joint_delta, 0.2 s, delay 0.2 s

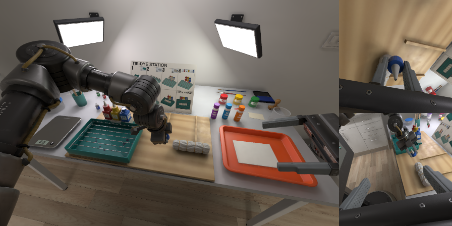R joints 44 74 -10 141 -51 33 -86, 355 -220 301, 13 90 -42, 99 -13 3, 110. L joints 105 16 -104 120 -69 -16 104, 506 67 105, 37 -17 -91, 93 7 37, 30. Torso joints 606. Camera 134 9 561, 76 8 -65, 11 -99 0

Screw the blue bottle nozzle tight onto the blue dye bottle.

R504499499500498501502500 L525605493461486510706485 T499
